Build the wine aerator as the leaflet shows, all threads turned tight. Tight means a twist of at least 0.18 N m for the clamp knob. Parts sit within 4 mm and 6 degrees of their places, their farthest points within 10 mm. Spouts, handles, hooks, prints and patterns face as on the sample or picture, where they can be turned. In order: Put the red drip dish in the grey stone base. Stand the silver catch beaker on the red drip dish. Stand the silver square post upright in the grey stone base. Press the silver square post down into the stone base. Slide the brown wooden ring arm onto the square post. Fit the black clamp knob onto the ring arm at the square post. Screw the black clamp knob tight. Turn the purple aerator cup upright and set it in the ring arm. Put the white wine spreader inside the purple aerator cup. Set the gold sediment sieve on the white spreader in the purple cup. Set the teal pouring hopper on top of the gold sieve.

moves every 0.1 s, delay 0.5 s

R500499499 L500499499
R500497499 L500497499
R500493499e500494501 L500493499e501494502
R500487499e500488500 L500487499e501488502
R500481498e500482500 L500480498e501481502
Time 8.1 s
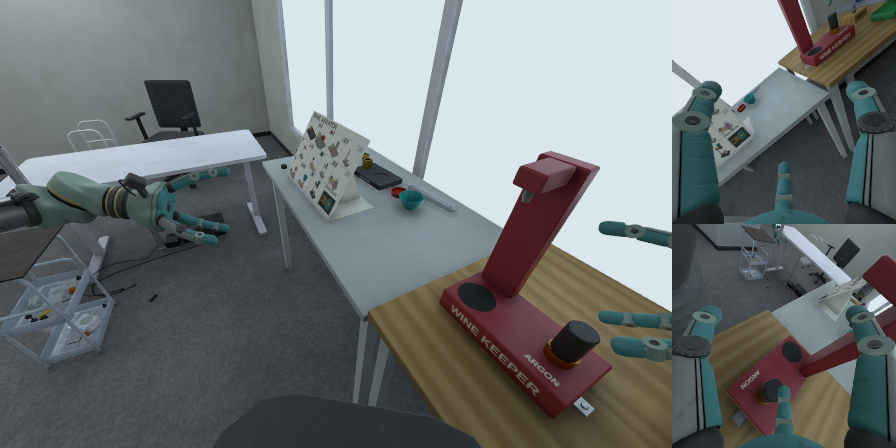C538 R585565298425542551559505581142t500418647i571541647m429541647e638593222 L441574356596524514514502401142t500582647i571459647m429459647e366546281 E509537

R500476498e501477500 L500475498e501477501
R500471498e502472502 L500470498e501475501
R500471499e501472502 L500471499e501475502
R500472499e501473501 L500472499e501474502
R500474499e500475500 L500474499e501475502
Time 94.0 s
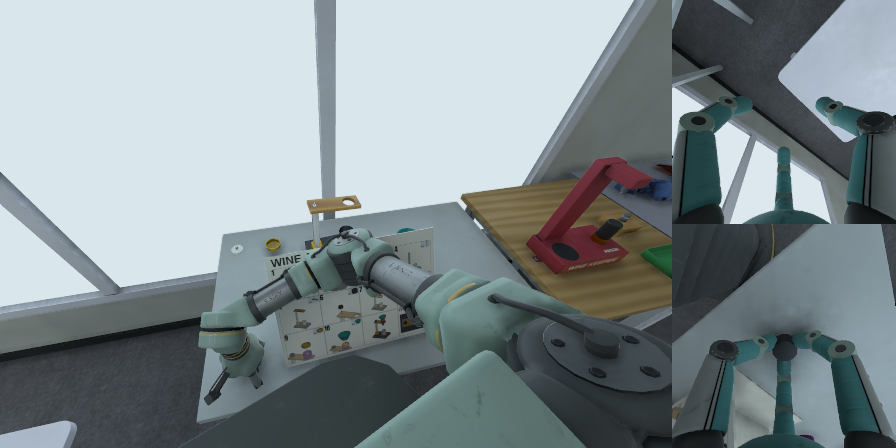C545 R448678302500600500438500579022t500482646i517510646m483510646e510599329 L334603268500600501493501400081t500548646i542476647m458475647e360560203 E471544

R501433502500507500500
R501434506500508500500
R500436513499509500500
R500439521499510500500e504462511
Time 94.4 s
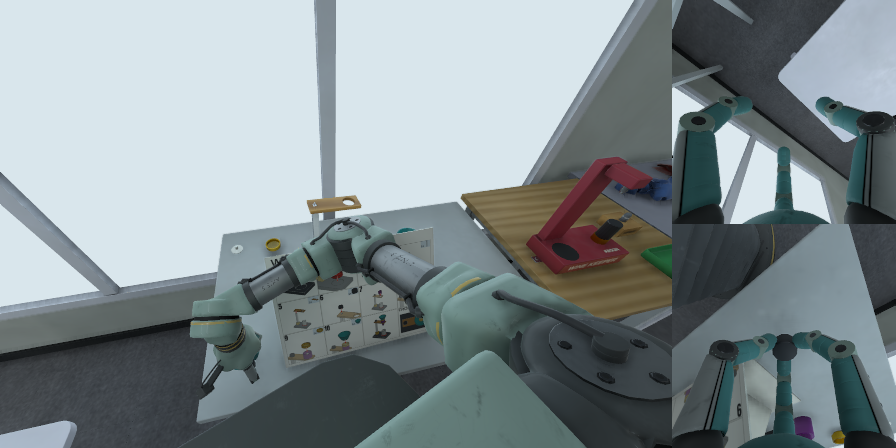C545 R448662302500600500440500580022t500482646i517510646m483510646e510589334 L334603268500600501493501400081t500548646i542476647m458475647e360560203 E471544

R499445533500510500500e507464510
R498453543500510500500e510468509
R497465553500509500500e512473508
R497475559500509500500e511481506
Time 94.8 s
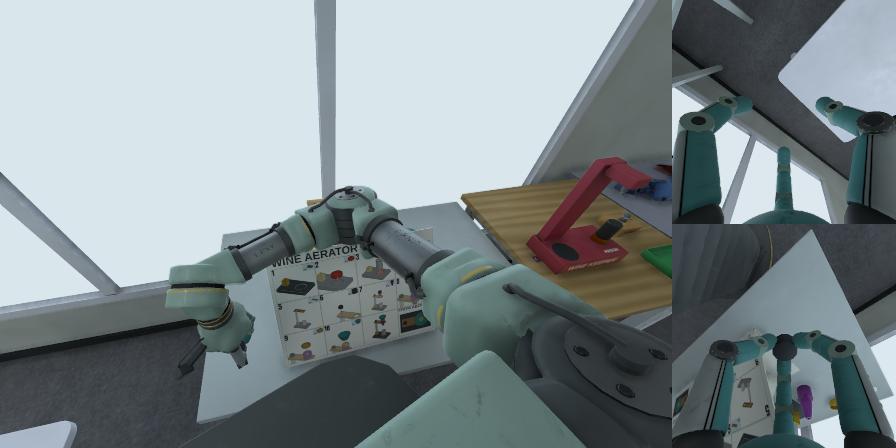C545 R448639303500600500447499585022t500482646i517510646m483510646e509574339 L334603268500600501493501400081t500548646i542476647m458475647e360560203 E471544

R499485563500509500500
R501490564500510500500
R506493565500510500500
R511494564501510500500
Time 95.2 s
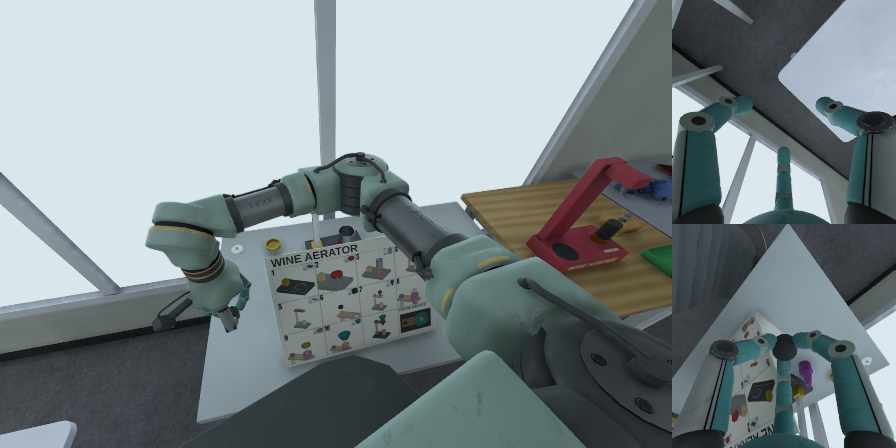C545 R447620316500600500458500591022t500482646i517510646m483510646e513562343 L334603268500600501493501400081t500548646i542476647m458475647e360560203 E471544

R518494563501509500500
R524493561501509501500
R531493558500509501500
R536494554500509501500e516498504
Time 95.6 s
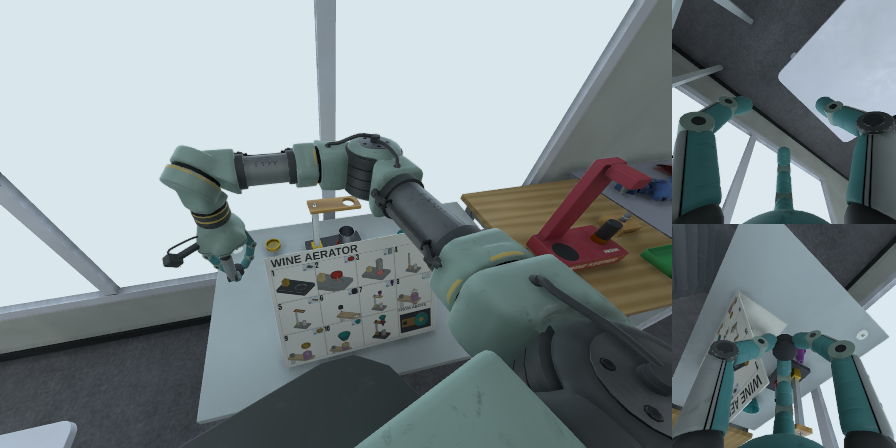C545 R446615338500600499468501595022t500482646i517510646m483510646e517558344 L334603268500600501493501400081t500548646i542476647m458475647e360560203 E471544

R541494551501509500500e518500504
R544494549501509500500e518499505
R545494547500507500500
R545494545500506500500
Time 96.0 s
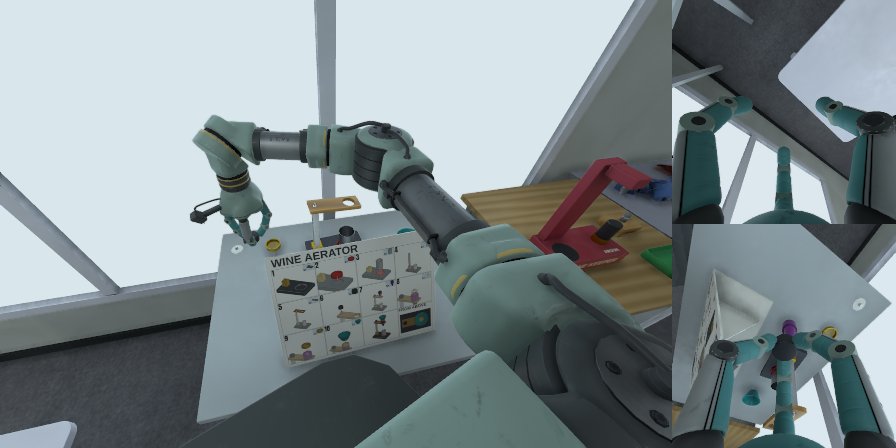C545 R453613363499600499481501598022t500482646i517510646m483510646e523555346 L334603267500600501493501400081t500548646i542476647m458475647e360560203 E471544

R541499540
R535504533501502500500
R524510522
R514514511
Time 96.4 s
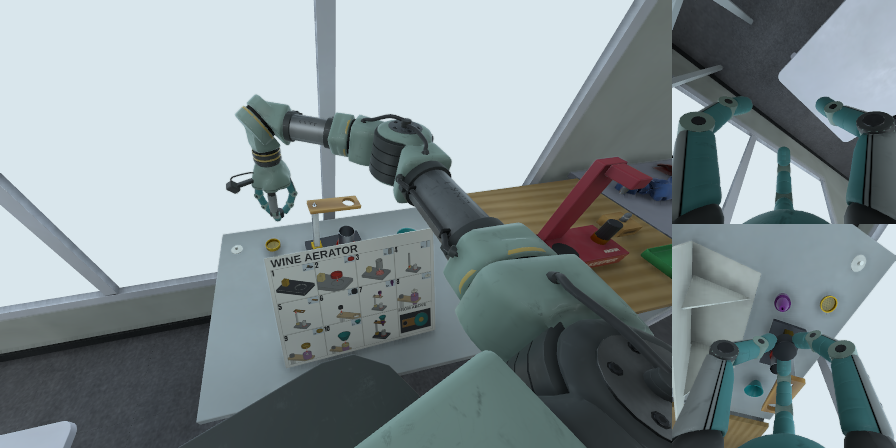C545 R466611380499600499491501600022t500482646i517510646m483510646e531554347 L334603267500600501493501400081t500548646i542476647m458475647e360560202 E471544

R506512503
hold
hold
hold
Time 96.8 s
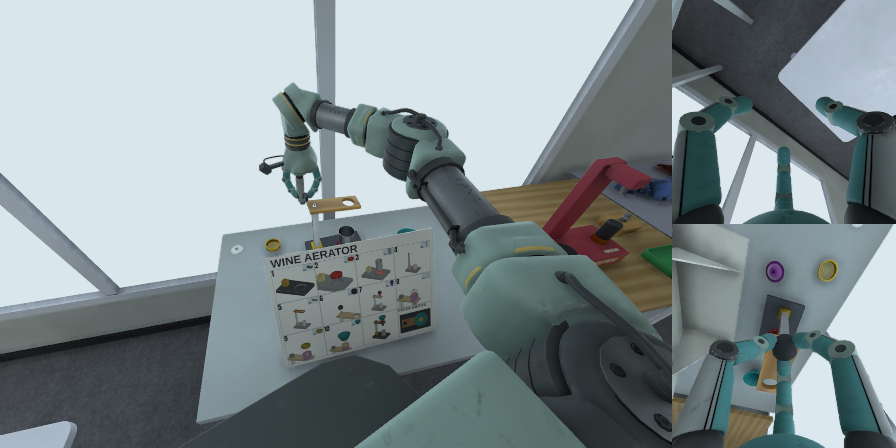C545 R479612394499600499495501600022t500482646i517510646m483510646e534553348 L334603267500600501493501400081t500548646i542476647m458475647e360560202 E471544

hold
hold
hold
R502499498
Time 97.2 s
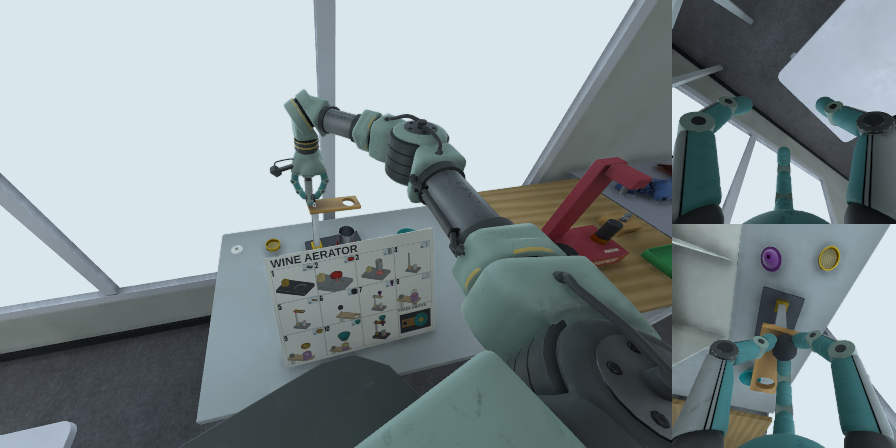C545 R481616396499600500495500600022t500482646i517510646m483510646e535555348 L334603267500600501493501400081t500548646i542476647m458475647e360560202 E471544

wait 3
R507498497
R511497496501500499500
R511497496
hold
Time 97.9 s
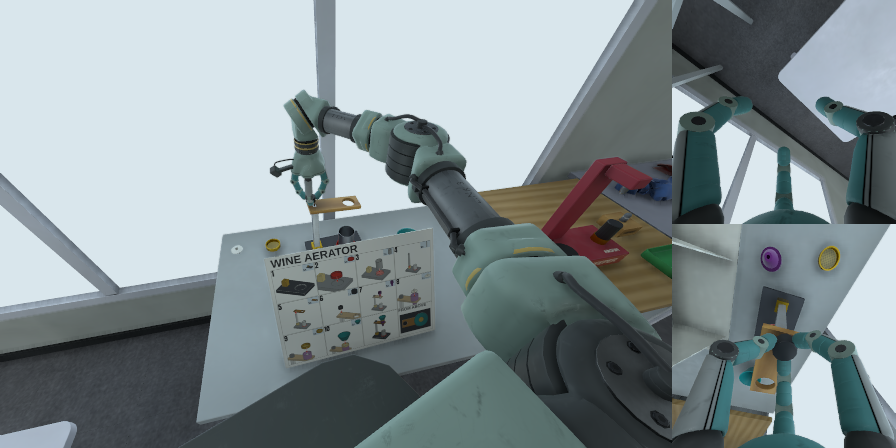C545 R481616396499600500495500600022t500482646i517510646m483510646e535555348 L334603267500600501493501400081t500548646i542476647m458475647e360560202 E471544

hold
hold
hold
hold
hold
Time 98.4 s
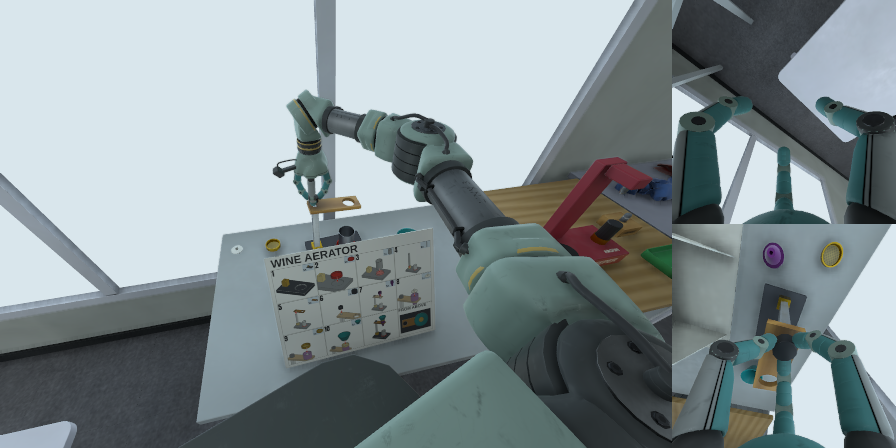C545 R484615395500600501495499600022t500482646i517510646m483510646e538555348 L334603267500600501493501400081t500548646i542476647m458475647e360560202 E471544

R502500499
R501502499500500499500
R501505499
R501505499
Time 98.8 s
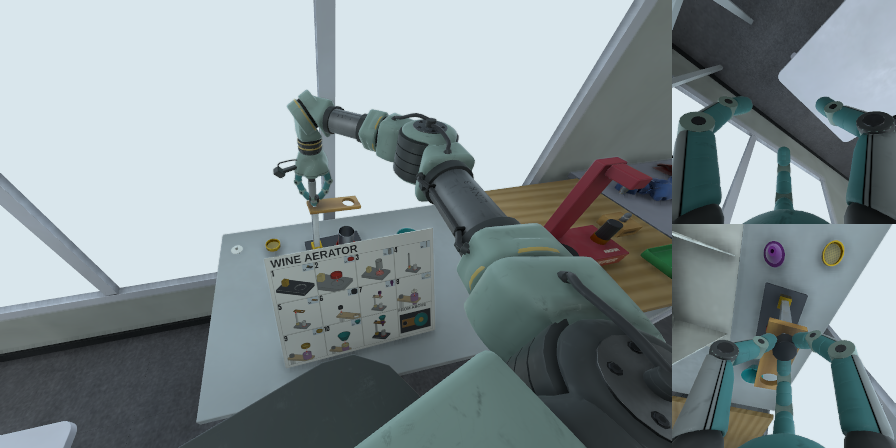C545 R484615395500600500495500600022t500482646i517510646m483510646e538555348 L334603267500600501493501400081t500548646i542476647m458475647e360560202 E471544

R501505499
R501505499
R502505498
R502504498
R502502499
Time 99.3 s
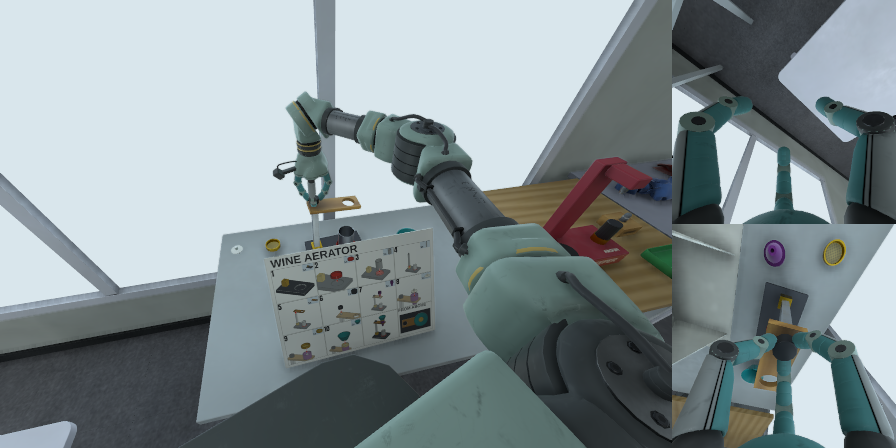C545 R484617395501600500495500600022t500482646i517510646m483510646e537555348 L334603267500600501493501400081t500548646i542476647m458475647e360560202 E471544

hold
R502499499i475486484m525484483
hold
hold
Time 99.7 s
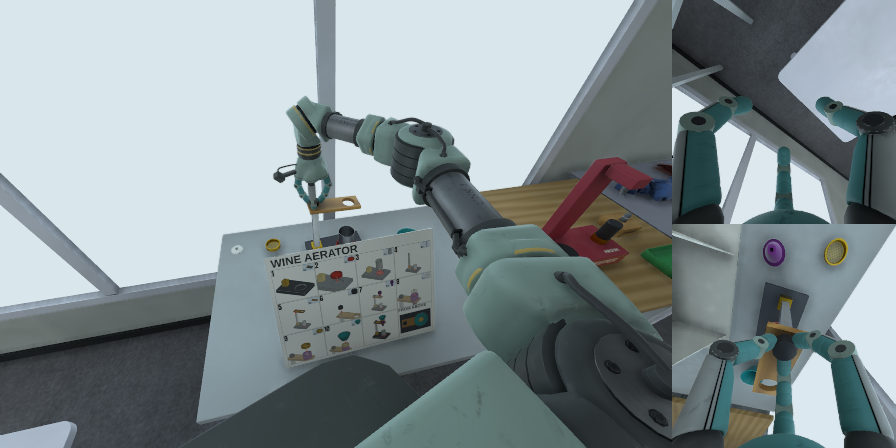C545 R484619395501600501495500600022t500482646i517510646m483510646e537557348 L334603267500600501493501400081t500548646i542476647m458475647e360560202 E471544

hold
hold
hold
R502499499500523500500
